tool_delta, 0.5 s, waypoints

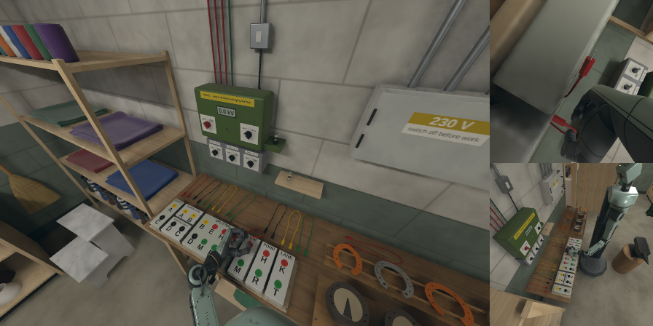R 24 744 373, 97 17 19, -20 0 98, 9, tips 22 36 129, 23 77 131, 8 52 87, -14 48 77. Base. Head -62 38. Camera 839, 0 62 79, 100 0 0

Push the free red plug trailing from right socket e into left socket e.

R445513434495524495501t500499500i500499500m499500502r500500502 B500500500
